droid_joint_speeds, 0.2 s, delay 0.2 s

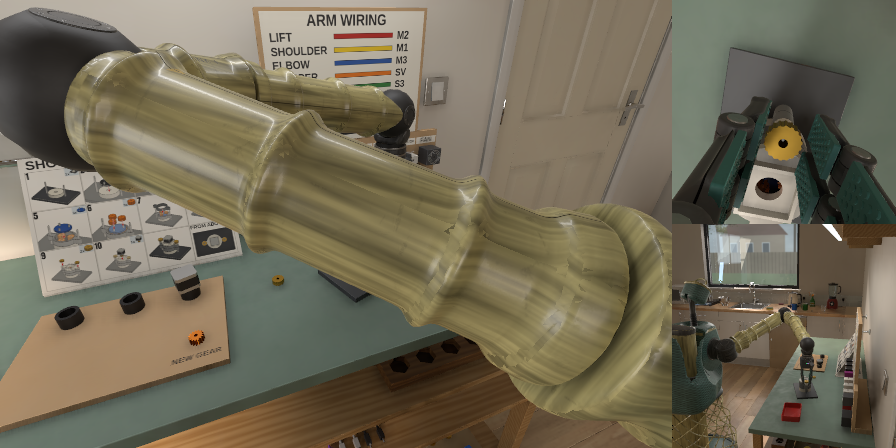R joints 111 25 -98 123 -106 79 11, 112 -755 929, 0 0 -100, -36 93 0, 31. Torso joints 526. Camera 365 -162 1263, -20 -86 -47, -97 24 -3

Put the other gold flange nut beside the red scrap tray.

[-0.21, 0.03, -0.03, 0.00, 0.10, 0.20, 1.94, 0.73, 0.000]
